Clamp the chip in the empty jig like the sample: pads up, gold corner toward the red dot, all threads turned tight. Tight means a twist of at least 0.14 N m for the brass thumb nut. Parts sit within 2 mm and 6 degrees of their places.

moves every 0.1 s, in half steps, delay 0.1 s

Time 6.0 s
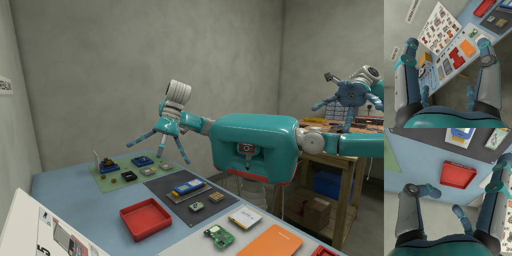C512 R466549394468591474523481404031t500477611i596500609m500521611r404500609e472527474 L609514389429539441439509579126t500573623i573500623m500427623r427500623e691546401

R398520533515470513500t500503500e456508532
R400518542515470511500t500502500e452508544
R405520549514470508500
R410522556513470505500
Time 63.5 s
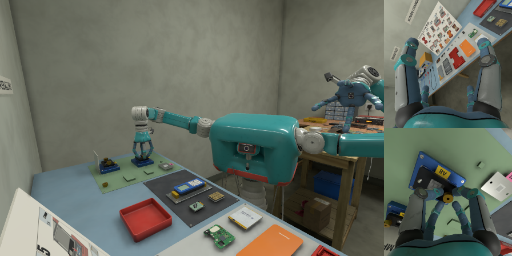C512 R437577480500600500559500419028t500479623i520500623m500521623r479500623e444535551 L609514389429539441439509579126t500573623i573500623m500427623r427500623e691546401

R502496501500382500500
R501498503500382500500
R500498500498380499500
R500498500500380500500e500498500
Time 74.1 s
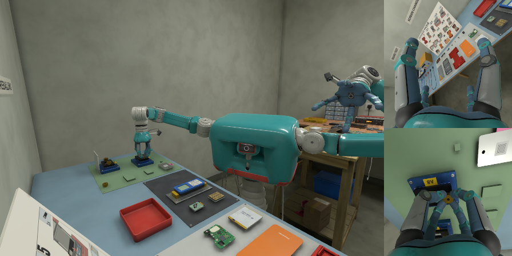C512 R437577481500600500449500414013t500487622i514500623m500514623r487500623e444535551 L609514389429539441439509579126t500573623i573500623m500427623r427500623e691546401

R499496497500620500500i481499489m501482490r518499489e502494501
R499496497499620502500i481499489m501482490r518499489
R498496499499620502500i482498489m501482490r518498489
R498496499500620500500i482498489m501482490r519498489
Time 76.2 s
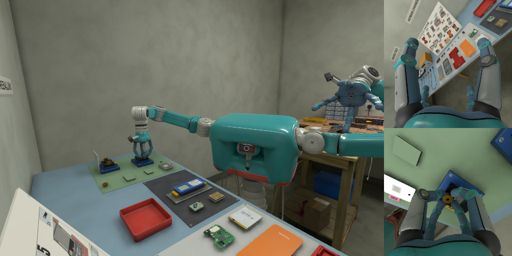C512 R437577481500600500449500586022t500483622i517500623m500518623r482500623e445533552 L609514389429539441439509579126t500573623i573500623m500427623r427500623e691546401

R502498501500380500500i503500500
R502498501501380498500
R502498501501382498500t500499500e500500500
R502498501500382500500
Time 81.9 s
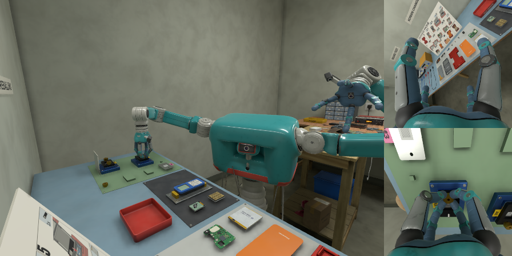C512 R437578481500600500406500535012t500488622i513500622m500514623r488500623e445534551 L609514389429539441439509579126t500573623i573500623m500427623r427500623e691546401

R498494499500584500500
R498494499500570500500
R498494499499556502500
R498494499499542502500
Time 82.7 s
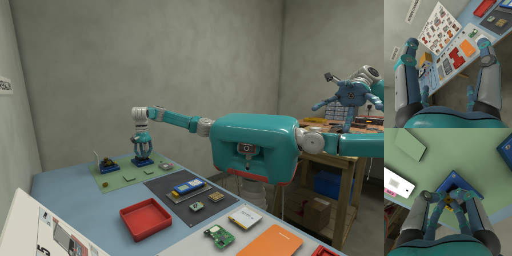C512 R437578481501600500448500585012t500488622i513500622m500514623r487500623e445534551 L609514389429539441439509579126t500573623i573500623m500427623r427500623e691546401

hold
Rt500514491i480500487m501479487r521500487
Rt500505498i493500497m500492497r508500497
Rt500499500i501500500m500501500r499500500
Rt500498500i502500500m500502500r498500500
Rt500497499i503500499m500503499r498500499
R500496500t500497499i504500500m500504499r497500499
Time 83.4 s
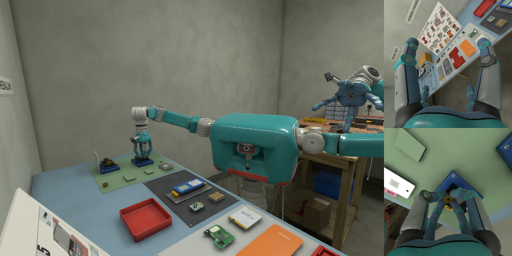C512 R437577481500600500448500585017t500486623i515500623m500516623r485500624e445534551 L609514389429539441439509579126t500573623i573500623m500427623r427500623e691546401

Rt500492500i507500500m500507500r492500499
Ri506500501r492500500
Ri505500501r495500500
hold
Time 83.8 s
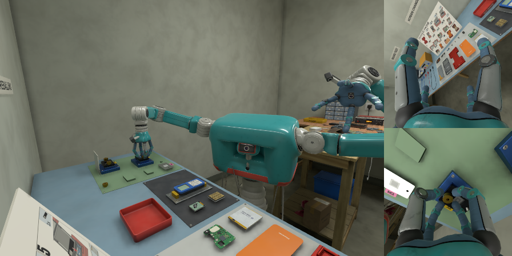C512 R437577480500600500448500586029t500479623i520500622m500521623r479500623e445534551 L609514389429539441439509579126t500573623i573500623m500427623r427500623e691546401

hold
R502494501
R502490501
R499484502
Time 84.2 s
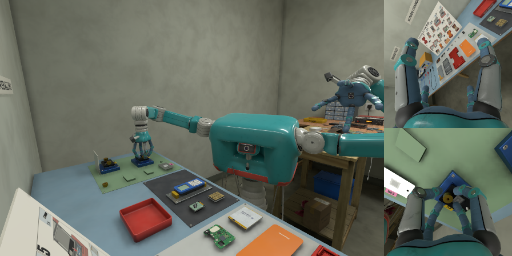C512 R437577480500600500448500585033t500477623i523500623m500523623r477500623e445533551 L609514389429539441439509579126t500573623i573500623m500427623r427500623e691546401

R498478499499496502500
R495480488499476502500
R492486474498452503500
R485492461494426510500e494500474
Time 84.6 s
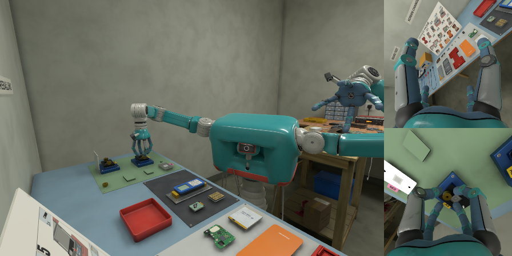C512 R435573478499600499433500575033t500477623i523500623m500523623r477500623e444533548 L609514389429539441439509579126t500573623i573500623m500427623r427500623e691546401

R483498453492408518500e495500476
R481502450491400527500e496504484
R479504449494396531500
R480504447499396534500
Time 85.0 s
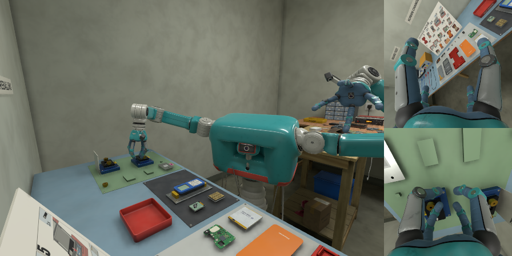C512 R431574467485598488402486512033t500477623i523500623m500523623r477500623e443534544 L609514389429539441439509579126t500573623i573500623m500427623r427500623e691546401

R481504445504396533500
R479506444515394527500
R476506445524396518500
R477506443530396508500e497506425
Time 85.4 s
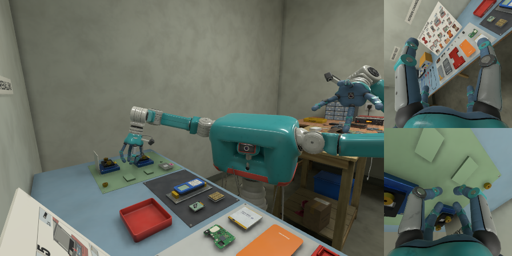C512 R426575454478596482426472438033t500477623i523500623m500523623r477500623e441538534 L609514389429539441439509579126t500573623i573500623m500427623r427500623e691546401

R476506445533396498500
R478504446530398492500
R478506446529398486500
R479506449523402488500
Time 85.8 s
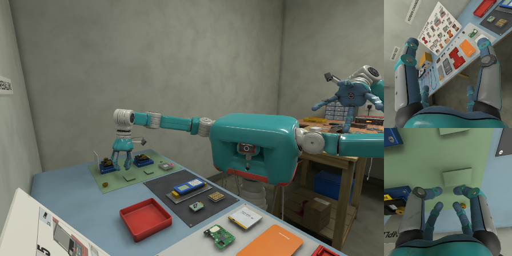C512 R422577443491599492482490402033t500477623i523500623m500523623r477500623e442539519 L609514389429539441439509579126t500573623i573500623m500427623r427500623e691546401

R481504452517408491500
R483502465507428495500
R490500478504454498500
R493498492500476500500
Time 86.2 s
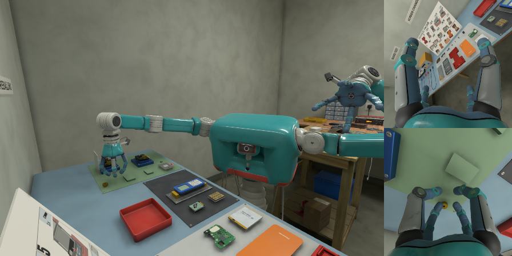C512 R418579434501600500543500410033t500477623i523500623m500523623r477500623e449540497 L609514389429539441439509579126t500573623i573500623m500427623r427500623e691546401

hold
hold
hold
hold
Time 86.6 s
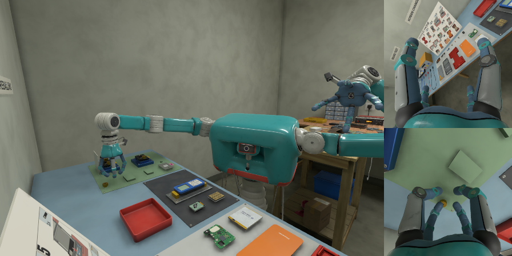C512 R418579434500600500546500411033t500477623i523500623m500523623r477500623e450540497 L609514389429539441439509579126t500573623i573500623m500427623r427500623e691546401

B508500500
B520500500
B527500500
B522500500
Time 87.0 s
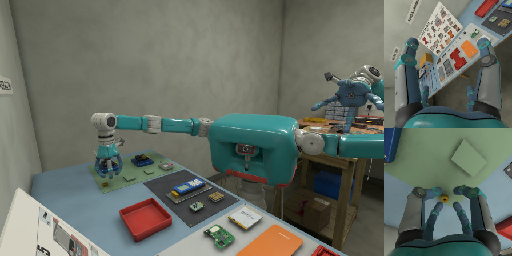C512 R414579429500600500546500411033t500477623i523500623m500523623r477500623e447540493 L606514384429539441439508579126t500573623i573500623m500427623r427500623e688546398

B511500500
hold
hold
hold
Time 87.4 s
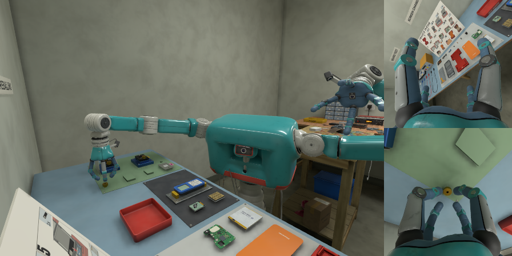C512 R412578426500600500546500411033t500477623i523500623m500523623r477500623e444540489 L603514381429539441439509579126t500573623i573500623m500427623r427500623e685546393

hold
hold
R501510503i498500500m500498500r501500500
R501526503t500504499i493500498m500493498r506500498
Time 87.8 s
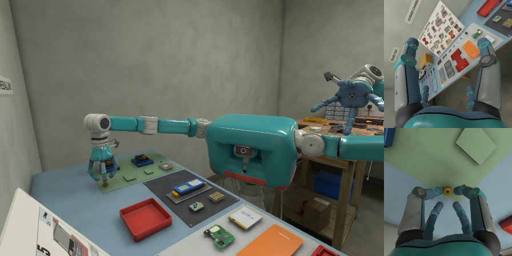C512 R412580425500600500546500411033t500477623i523500623m500523623r477500623e443541489 L603514381429539441439509579126t500573623i573500623m500427623r427500623e685546393

R500528504t500499500i499500500m500499500r501500500
R501522503t500500501i501500500
R502514501t500499501
R502508501
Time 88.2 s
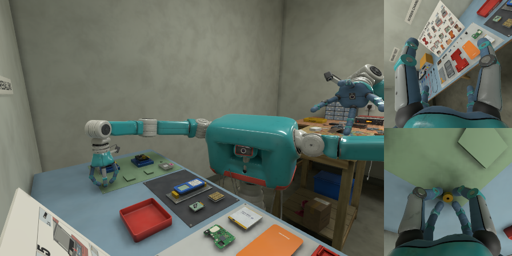C512 R412585426500600500546500411031t500477623i521500623m500521623r479500623e442544490 L603514381429539441439508579126t500573623i573500623m500427623r427500623e685546393

hold
Rm500501500
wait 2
Rt500506500i495500500m500495500r504500500
Rm500495500
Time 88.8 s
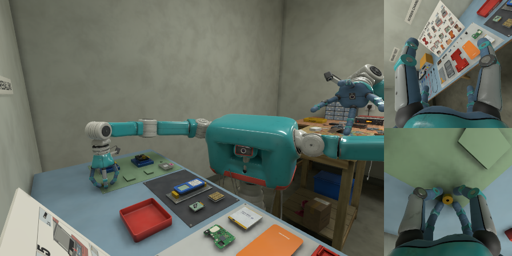C512 R412586426500600500546500411031t500478623i522500623m500522623r478500623e442544490 L603514381429539441439509579126t500573623i573500623m500427623r427500623e685546393

Rt500506500i495500500m500495500r504500500
Rt500506500i495500500m500495500r505500500
Rt500506500i495500500m500495500
Rt500506500i495500500m500495500r505500500
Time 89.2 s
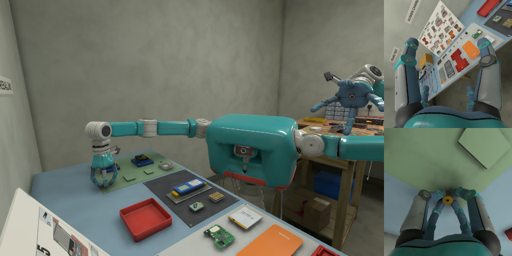C512 R412586426500600500546500411017t500486624i515500623m500516624r484500623e442544490 L603514381429539441439509579126t500573623i573500623m500427623r427500623e685546393

Rt500500499i495500500m500499500r503500500
Rt500503498i498500499m500497498r502500499
Rt500507496i492500496m500490495r508500496
Rt500512494i487500492m500485492r514500492
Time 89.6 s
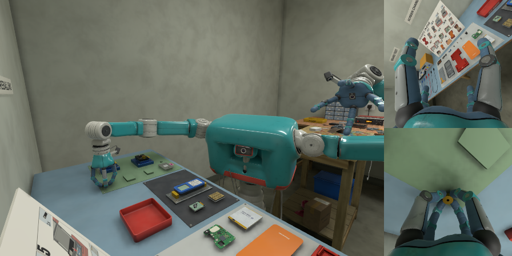C512 R412586426500600500546500411016t500486624i514500624m500516624r484500624e442544490 L603514381429539441439509579126t500573623i573500623m500427623r427500623e685546393

Rt500514493i484500490m500482490r517500490
Ri484500491r516500491
hold
Ri485500492
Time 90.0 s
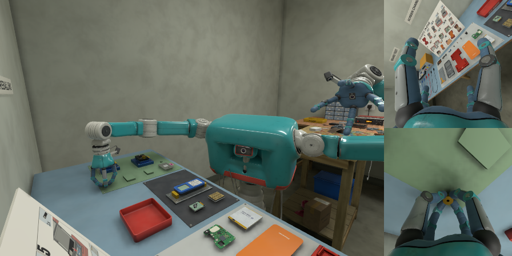C512 R412586426500600500546500411013t500488623i512500622m500515623r486500622e442544490 L603514381429539441439509579126t500573623i573500623m500427623r427500623e685546393

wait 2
R500492500
R500486500
R502476501
R501470505500496500500
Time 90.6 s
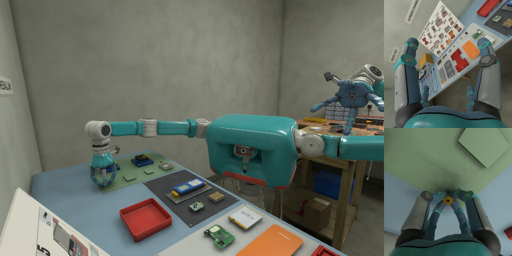C512 R412585426500600500546500411013t500488623i512500623m500515623r486500622e442544490 L603514381429539441439509579126t500573623i573500623m500427623r427500623e685546393

R507472525500478500500
R511476548500458500500
R518480577500432500500
R523482596501410498500e470492612
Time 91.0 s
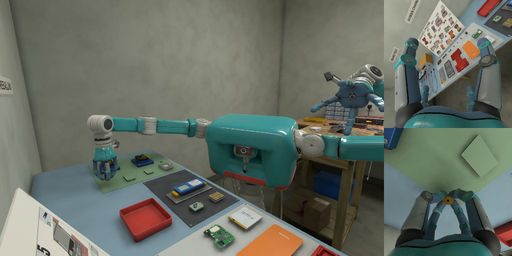C512 R413580431500600500560500420013t500488623i512500623m500515623r486500622e440542496 L603514381429539441439508579126t500573623i573500623m500427623r427500623e685546393

R525484609501398498500e479486620
R527486610499396497500
R527488610499396497500
R528488611501396498500
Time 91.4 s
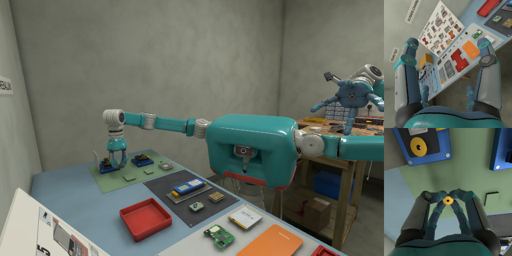C512 R419576456500600499599500490013t500488623i512500623m500515623r486500622e435539528 L603514381429539441439508579126t500573623i573500623m500427623r427500623e685546393

R528488611500396500500
R527490610500396500500
R525490605501400498500
R521492591501412498500
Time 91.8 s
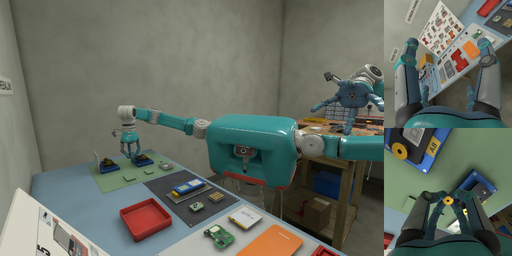C512 R425575480499600500578501562013t500488623i512500623m500515623r486500622e442534551 L603514381429539441439509579126t500573623i573500623m500427623r427500623e685546393

R517494567501434498500
R512496544501456498500
R504498521500478500500
R500500507
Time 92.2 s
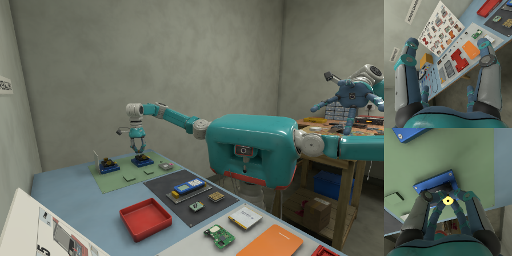C512 R428574493500600500545500590013t500488623i512500623m500515623r486500622e448529561 L603514381429539441439509579126t500573623i573500623m500427623r427500623e685546393

R502502501
hold
hold
hold
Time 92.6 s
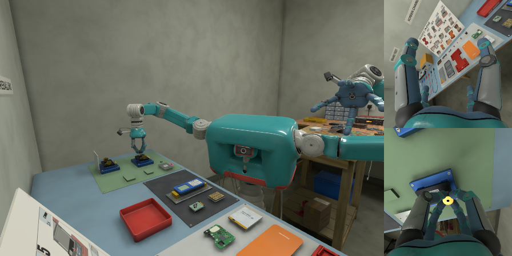C512 R428575493500600500544500590013t500488623i512500623m500515623r486500622e448529562 L603514381429539441439509579126t500573623i573500623m500427623r427500623e685546393

R498502499
R497504498
R498506499
R500506500
R500506500
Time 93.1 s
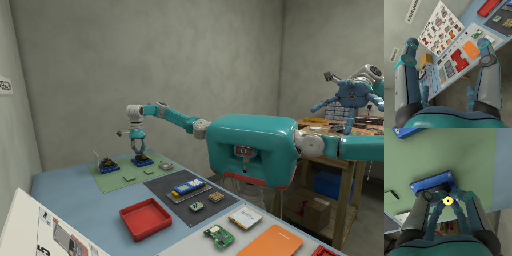C512 R427576493500600500544500590013t500488623i512500623m500515623r486500622e448529561 L603514381429539441439509579126t500573623i573500623m500427623r427500623e685546393

R500504500
R502502501
hold
hold
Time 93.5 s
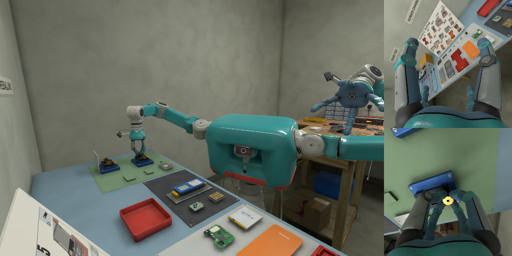C512 R427577493500600500544500590013t500488623i512500623m500515623r486500622e448529561 L603514381429539441439509579126t500573623i573500623m500427623r427500623e685546393

R500498500500520500500t500514492i482500489m499480489r518500490
R500498500500544500500m499480489r519500490
R500500500500574500500m499480489
R500500500500600500500m499480489
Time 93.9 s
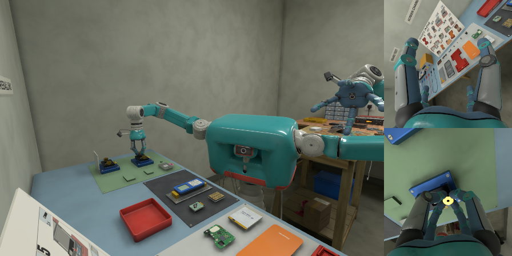C512 R427577493500600500563500578013t500488623i512500622m500515623r486500622e448529561 L603514381429539441439509579126t500573623i573500623m500427623r427500623e685546393

R500498500500614500500
R500498500500618500500
R501500498500616500500
R501500498500616500500
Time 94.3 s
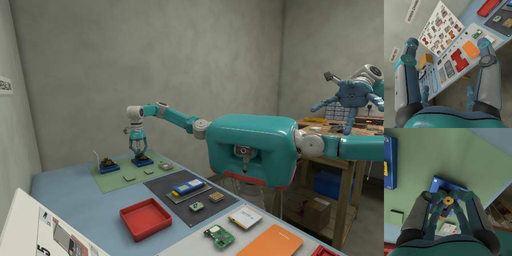C512 R427577493500600500600500505013t500488623i513500623m500515623r486500622e448529561 L603514381429539441439509579126t500573623i573500623m500427623r427500623e685546393

R501498498500618500500
R499498497500616500500
R499500497502616501500
R499498497501618503500
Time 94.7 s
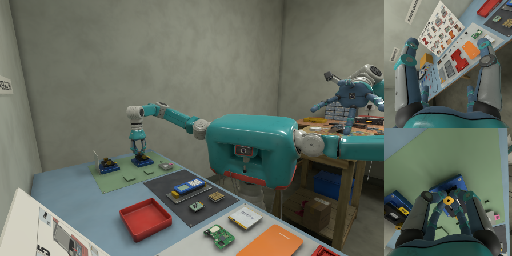C512 R428577493500600500568500427013t500488623i513500623m500515623r486500622e448529561 L603514381429539441439509579126t500573623i573500623m500427623r427500623e685546393

R498498496499618502500
R497500498499616502500
R497498498500616500500
R497498498500616500500
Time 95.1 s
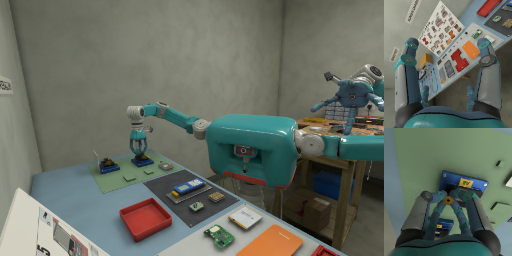C512 R428577493500600500498500400013t500488623i513500623m500514623r487500622e448529562 L604514381429539441439509579126t500573623i573500623m500427623r427500623e685546393

R497500498499618502500
R497500498501618503500
R496498500499618502500
R496498500499618502500
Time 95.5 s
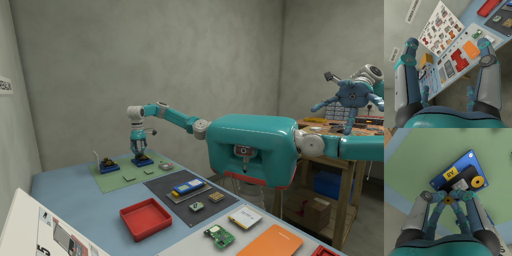C512 R428577493500600500422500437013t500488623i513500622m500514623r486500623e448529561 L604514381429539441439509579126t500573623i573500623m500427623r427500623e685546393

R496500500500616500500
R496500500500616500500
R497498501502618501500
R496498502502618501500
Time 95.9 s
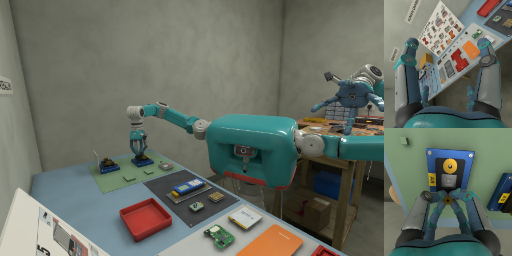C512 R428577492500600500402500519013t500488623i512500622m500514623r486500623e448529561 L604514381429539441439508579126t500573623i573500623m500427623r427500623e685546393

R496500502501618503500
R496500502501618503500
R497498501500616500500
R499498502500608500500
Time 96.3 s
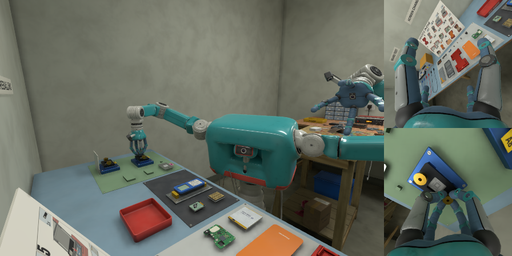C512 R428577492500600500452500588013t500488623i512500622m500514623r486500623e448530561 L604514381429539441439508579126t500573623i573500623m500427623r427500623e685546393

R499500502502568501500
R499498502502526501500
hold
hold
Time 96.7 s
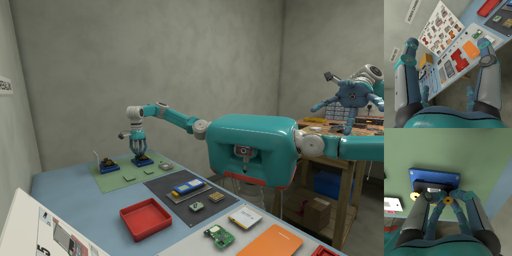C512 R428577492500600501502499600013t500488623i512500622m500514623r486500623e448530561 L603514381429539441439508579126t500573623i573500623m500427623r427500623e685546393

R499500502500496500500t500511495i486500493m500485493r515500492
R499500502500492500500t500504498i495500498m500495498r505500498
R499498502500486500500t500499500i501500500m500501500r499500500
R499500502500472500500t500498500i502500500m500502500r498500500
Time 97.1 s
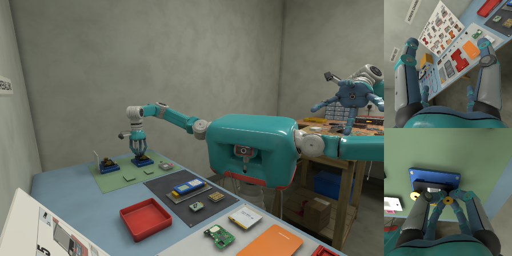C512 R428577492500600500500500600014t500488624i513500623m500515623r485500623e448530561 L603514381429539441439508579126t500573623i573500623m500427623r427500623e685546393

R499500502500436500500t500497500i503500500m500503500r497500500
R502498501498400499500t500496500i504500500m500504500r497500500
R502498501498384499500t500493499i506500500m500505499r495500499
R502496501498382499500m500503499r496500499
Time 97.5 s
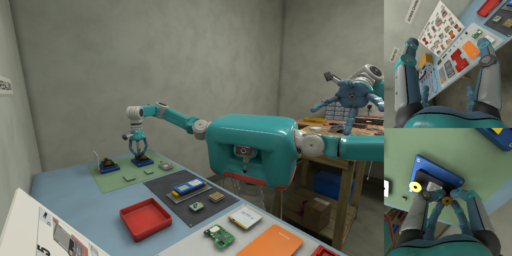C512 R427577492500600500456500590021t500484624i515500623m500518623r481500624e448530561 L603514381429539441439509579126t500573623i573500623m500427623r427500623e685546393

R500496500500380500500t500497500m500501500r499500500
R500496500500380500500
R500498500498380499500
R502498501498380499500
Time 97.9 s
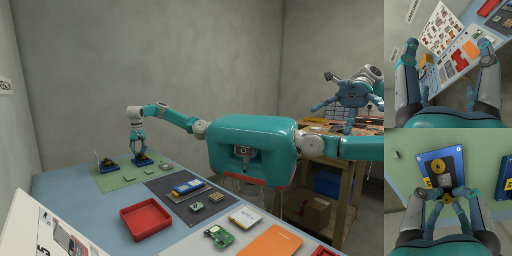C512 R427577492500600501403500522029t500479623i520500623m500521623r479500623e448530561 L603514381429539441439509579126t500573623i573500623m500427623r427500623e685546393

R501496503498380499500
R500496500500380500500
R500498500500380500500
R502498501498380499500
